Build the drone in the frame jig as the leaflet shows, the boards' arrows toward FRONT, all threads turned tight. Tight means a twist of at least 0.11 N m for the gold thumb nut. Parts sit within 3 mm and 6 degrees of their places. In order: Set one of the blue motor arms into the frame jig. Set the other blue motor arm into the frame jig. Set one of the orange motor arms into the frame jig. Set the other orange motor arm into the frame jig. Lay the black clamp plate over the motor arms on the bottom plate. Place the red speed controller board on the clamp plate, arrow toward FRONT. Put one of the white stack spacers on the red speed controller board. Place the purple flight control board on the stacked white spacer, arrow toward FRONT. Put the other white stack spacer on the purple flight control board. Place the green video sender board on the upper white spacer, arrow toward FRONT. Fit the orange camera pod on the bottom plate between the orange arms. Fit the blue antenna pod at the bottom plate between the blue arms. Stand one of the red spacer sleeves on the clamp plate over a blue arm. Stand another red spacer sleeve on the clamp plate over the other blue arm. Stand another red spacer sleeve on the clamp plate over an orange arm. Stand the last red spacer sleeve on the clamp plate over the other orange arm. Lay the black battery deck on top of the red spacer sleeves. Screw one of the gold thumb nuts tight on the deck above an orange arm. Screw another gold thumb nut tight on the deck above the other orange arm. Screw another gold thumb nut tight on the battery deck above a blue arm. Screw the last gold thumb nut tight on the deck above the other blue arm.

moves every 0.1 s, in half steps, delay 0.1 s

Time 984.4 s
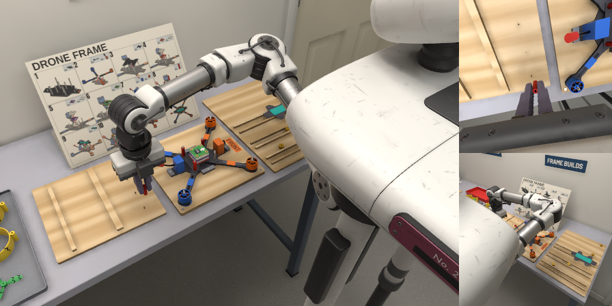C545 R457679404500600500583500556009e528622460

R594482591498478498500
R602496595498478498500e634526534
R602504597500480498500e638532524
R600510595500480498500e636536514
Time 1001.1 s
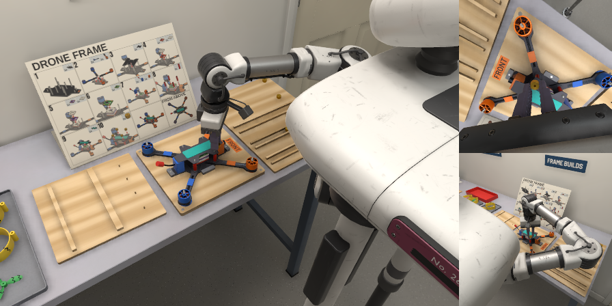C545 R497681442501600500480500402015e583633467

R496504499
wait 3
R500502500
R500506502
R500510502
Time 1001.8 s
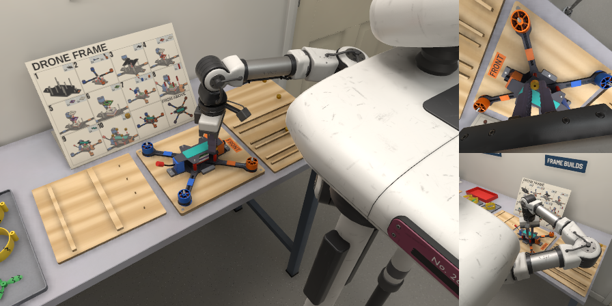C545 R496682442500600500482500402015e582635468

R500510500
R500510500
R500508500
hold
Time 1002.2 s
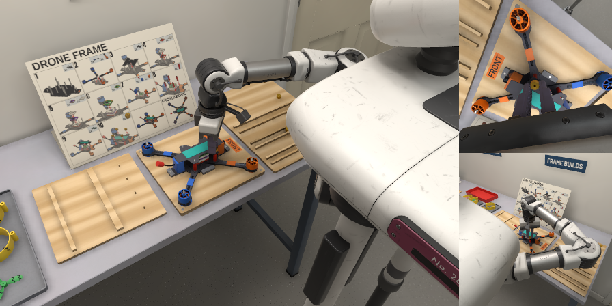C545 R496684442500600500482500402015e582635468

R500500500
hold
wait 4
R500500500500524500500
R502502502500552500500
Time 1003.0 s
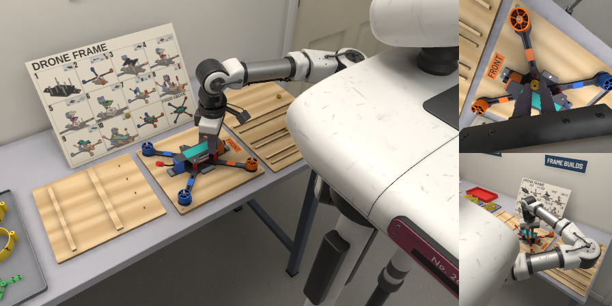C545 R496684442500600500482500402015e582635468

R502502502500586500500
R503502505500610500500
R504502503500622500500
R504502503500624500500
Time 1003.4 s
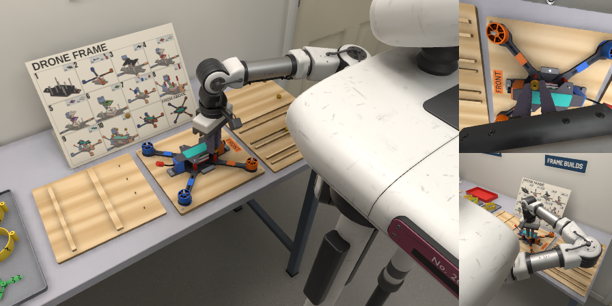C545 R496684443500600500434500425015e583632467

R504502503500624500500
R506502501500626500500
R506502501500626500500
R504502499500626500500
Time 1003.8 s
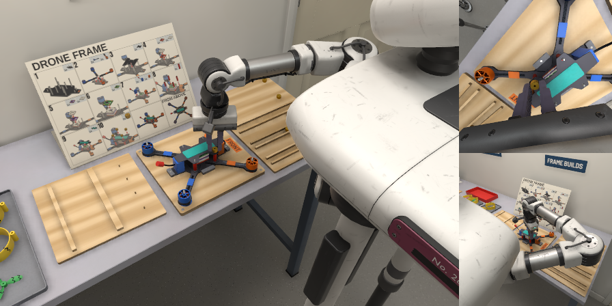C545 R497684443500600500401500513015e585625466

R504502499500624498500
R505502497500624500500
R503502496500626500500
R503502496500626500500e500470490
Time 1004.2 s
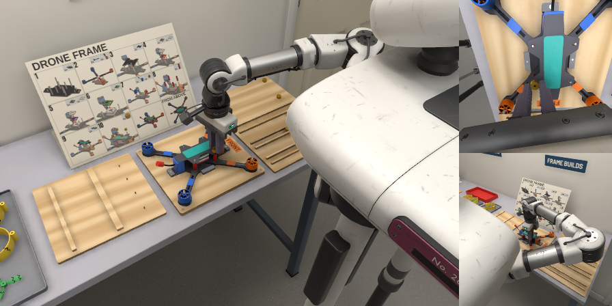C545 R498684443500600500437500578015e586619464

R501502496500626498500e498494500
R501502496500624498500
R499502496500624500500e497510504
R498502498500624500500e498504502
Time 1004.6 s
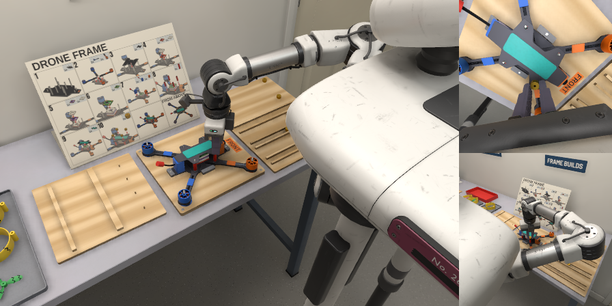C545 R498684442500600500520500598015e585615463

R496502497500626500500e495506503
R496502497500626500500e494500501
R496502497500626500500
R496502499500624500500e493506503
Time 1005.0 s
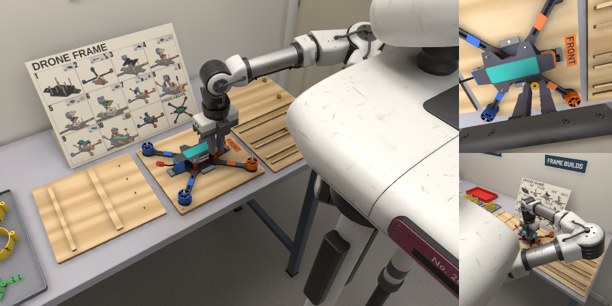C545 R497684441499600500593501537015e585615463

R496502499500624498500e493506505
R496502501500622498500
R496502501500602500500
R498502502500570500510e498492498
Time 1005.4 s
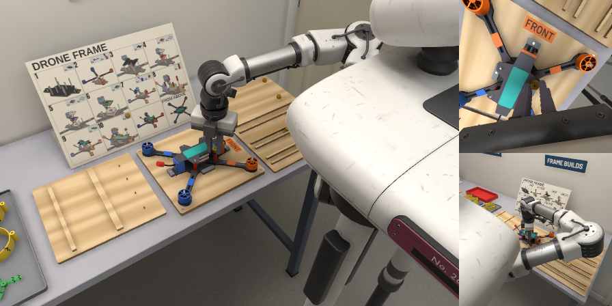C545 R496684441500600500589500455015e583613462

R500502500500516500509
R502502500500464500500e502528509
R502502498500416500500
R504500499500388500500
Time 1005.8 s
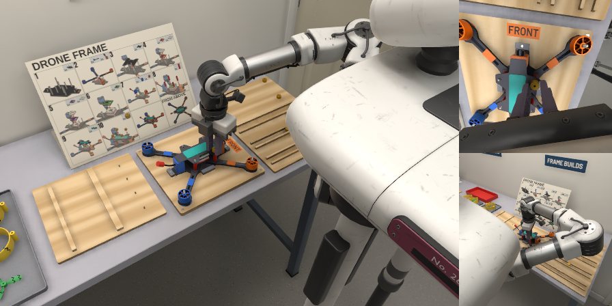C545 R496684441500600500585500447024e583615463

R504498501500374500500
R504500503500372500500e504542511
R501500504500372500500
R502500502500372500500
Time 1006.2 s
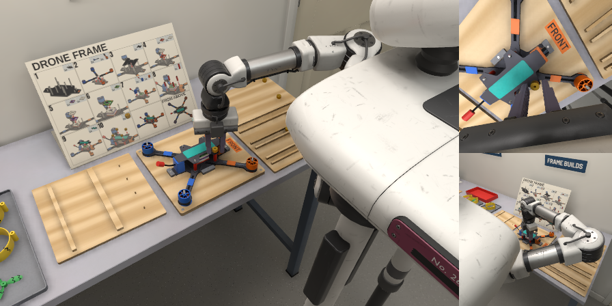C545 R497684441500600500593500537024e585625466

R499500504500372500500
R500500502500372500500e493538507
R498500502500372500500
R498500502500372500500
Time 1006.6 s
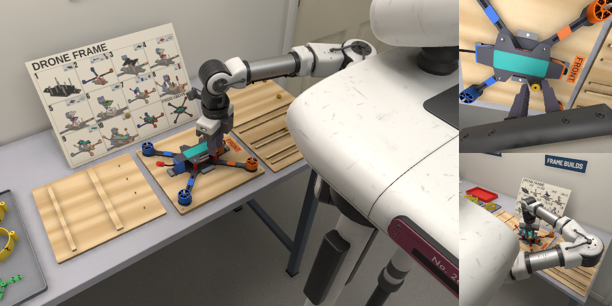C545 R497684442500600500529500596024e584632467

R498500502500374500500
R498500500500374500500
R498500500500372500500
R500500500500372500500e495528503
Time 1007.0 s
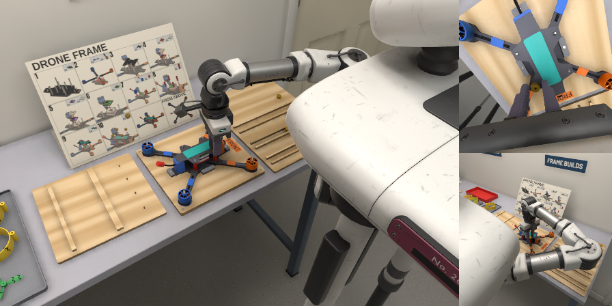C545 R497684442500600500444500583024e583636468

R500500500500372500500
R500500500500372500500e504490499
R500500500500372500500
R502500500500372500500
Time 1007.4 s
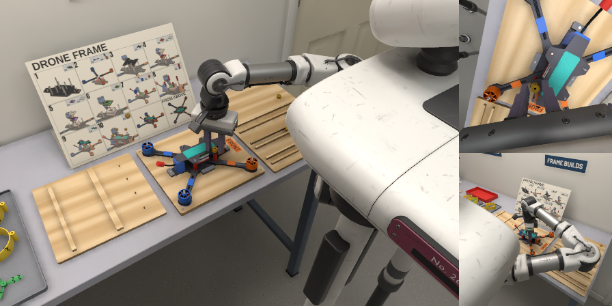C545 R497684442500600500400500508024e583637468

R500500500500372500500
R500500500500372500500e500488498
R500500500500372500500
R500500500500378500484e500496500
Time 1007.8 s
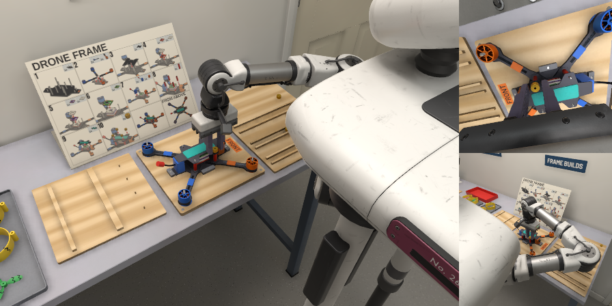C545 R497684442500600500431500427024e583638468

R500500500500398500500
R500500500500424500500
R500502500500458500500
R500500500500484500500
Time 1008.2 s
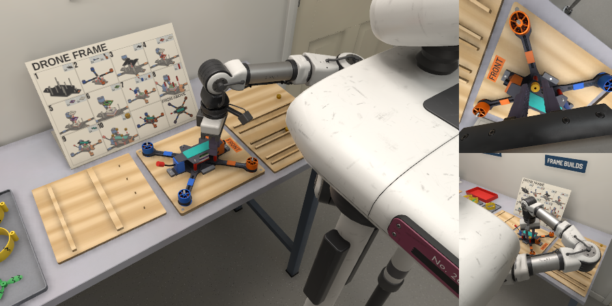C545 R497684442500600500490500401015e583640468

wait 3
R500500500500500500504
hold
hold
R500500500500526500500
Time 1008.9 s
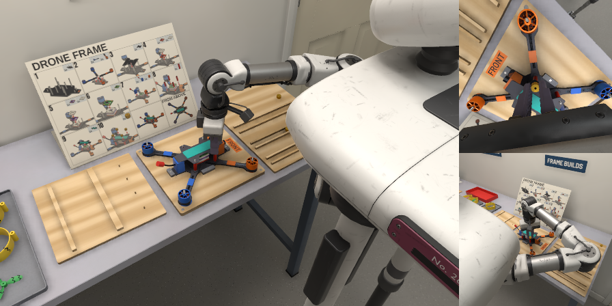C545 R497684442500600500493500400015e583640468

R500500500500554500500
R500500500500588500500
R500500500500610500500
R500500500500624500500
